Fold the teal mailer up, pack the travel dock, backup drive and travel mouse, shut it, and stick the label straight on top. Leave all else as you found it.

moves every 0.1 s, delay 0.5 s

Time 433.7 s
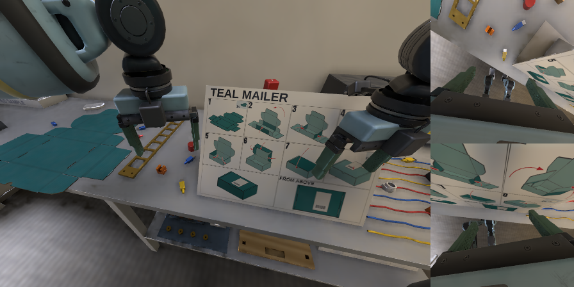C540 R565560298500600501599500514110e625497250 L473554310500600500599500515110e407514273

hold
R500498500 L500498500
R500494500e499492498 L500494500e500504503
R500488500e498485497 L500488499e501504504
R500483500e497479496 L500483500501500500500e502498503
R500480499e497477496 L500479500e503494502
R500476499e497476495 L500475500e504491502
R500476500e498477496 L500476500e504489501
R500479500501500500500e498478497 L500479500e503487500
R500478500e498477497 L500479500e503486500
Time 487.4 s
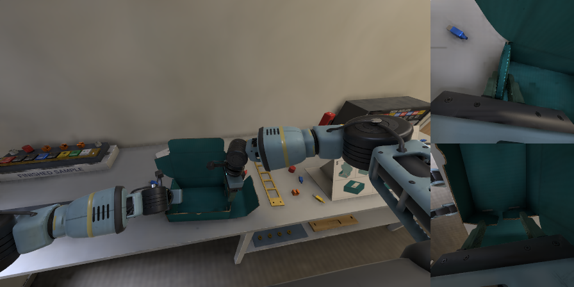C540 R513636335491600500485499599073e584550310 L453646339499581558600498504021e389581272

L496504501498500502490
L498496503499499501470
L496497502
L497497502
L499498502
L501498502500501500497
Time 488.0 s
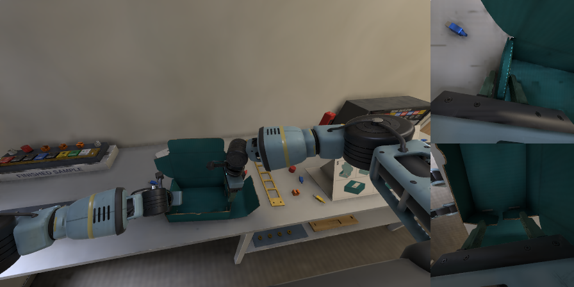C540 R513635335491600499485499599073e584550310 L453647337499583556600499504022e389581271

L501499502
L501502502
L501505501
L501508501
L501509501
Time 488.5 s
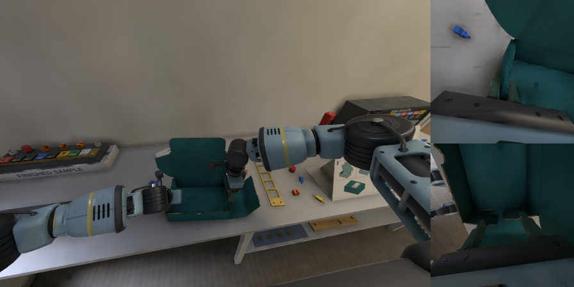C540 R514635335491600500485499599073e584550310 L452646337496583556600501505010e389580271

L501508501
hold
L502508501e502501501
Le502501501
hold
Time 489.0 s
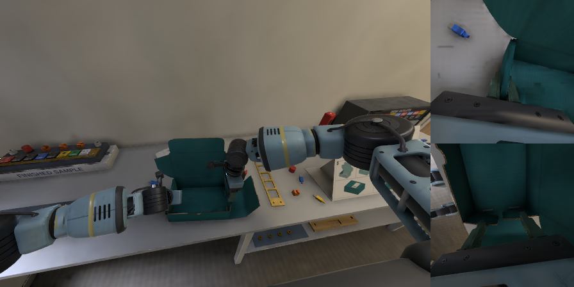C540 R513635335491600500485499599073e584550310 L452648338497583556600500505009e389581271

L502508501
L502511501
L502514501
L502515501
L502516500499500499526
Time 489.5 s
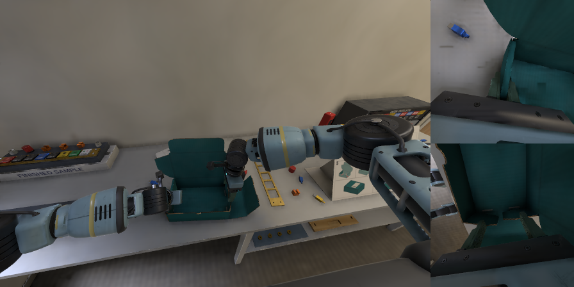C540 R513636335491600500485499599073e584550310 L452648338497583556600501504009e389581272

L502516500
hold
hold
L500514502502499501500
L499513502502499504500
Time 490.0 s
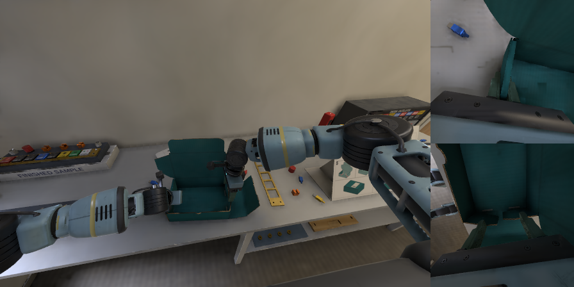C540 R513636335491600499485499599073e584550310 L452649338497583556600501504010e389581272

R503510499 L497512502502499506500
R503504499 L497512502503499507500
R503496498499500499460 L497513502503499506500
R503486498499504500460 L498513502502499504500
R503477500499509501460 L499512502502499502508
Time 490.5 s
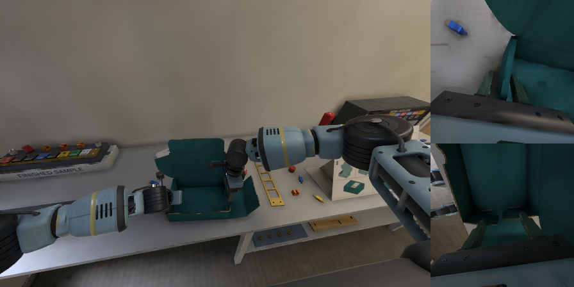C540 R513636335491600499485499599073e584550310 L452649338497584554600501504035e390581272

R503478500498514502460e509486497 L500509502
R503483500497517502472e509488497 L499505502
R504487500497519502500e508492497
R506487500497519502500 L499505501
R508488500497519502500
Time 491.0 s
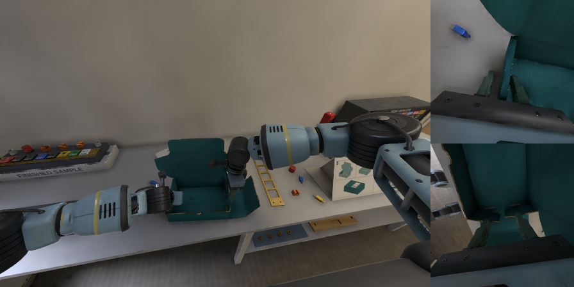C540 R514630334491600499491500600042e587547309 L451649338492584554600507504039e391581273

R510491500497519502500
R512493500497519502500
R513496501497519502500
R514499501496519502500
R515501502496519502500e514498493
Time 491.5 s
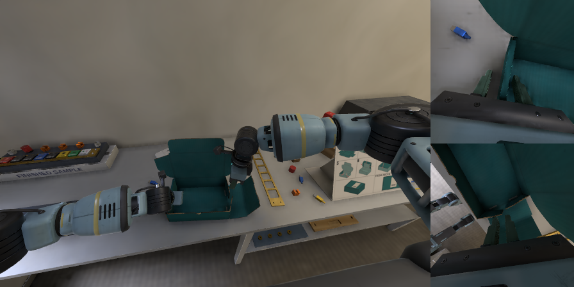C540 R517621333486599498526505597014e593542307 L451649338491583555600508504043e391581272

R515502502496519502500
R515502502496518502500
R515503501496518502500
R515504501496519502500
R514504502496519501500
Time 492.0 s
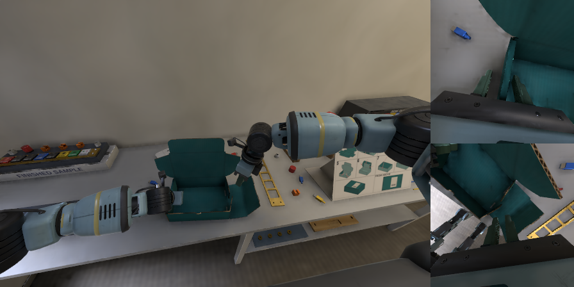C540 R525619333481598498558512581014e601541303 L451649338491583555600508504043e391581272

R514503502495519502500
R515503502495518502500
R516503502495518502500e512500491
R515504502495519502500
R514503502495519502500
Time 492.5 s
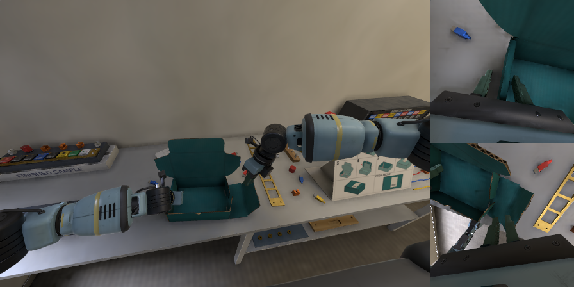C540 R533620334477597499581520555014e609543298 L451648338491583555600508504043e391581272

R515504501494518502500
R514503502495517502500
R509502501497511501500
hold
hold
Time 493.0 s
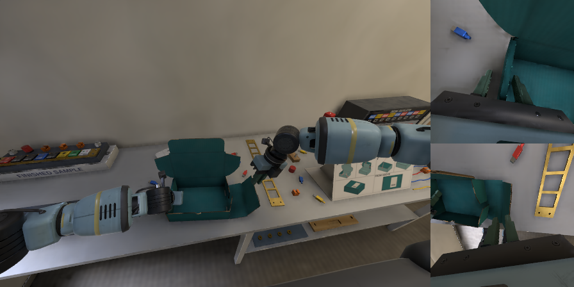C540 R541621335473596499594527521014e615544293 L451649338491583555600508504043e391581273

hold
hold
R500501501
hold
R499501501
hold
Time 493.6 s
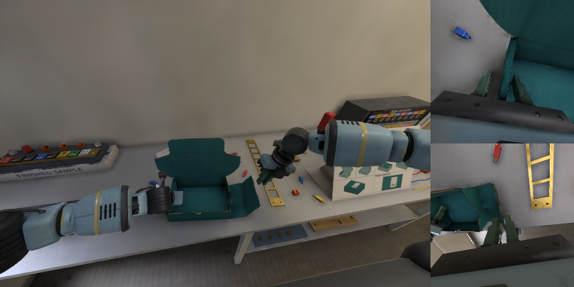C540 R545622335471596499595529504014e618545291 L451649338491583555600508504043e391581273

R500501501
hold
R502501501
R510504501
R518509502
R514520502e505505496
R505530501e497508503
R499534500
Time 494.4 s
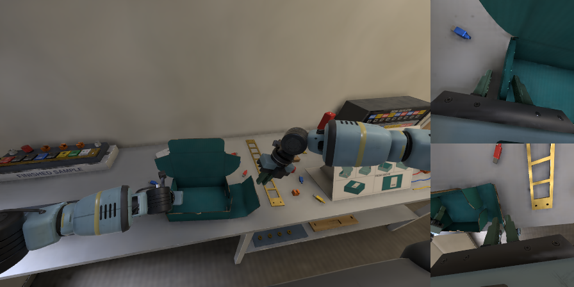C540 R545622335471596499595529504014e618545291 L451649338491583555600508504043e391581273

R496532500500501500500
R483523499499501502500
R471509499500500504500
R470495499500500504500
R476487499500500503500e492494507
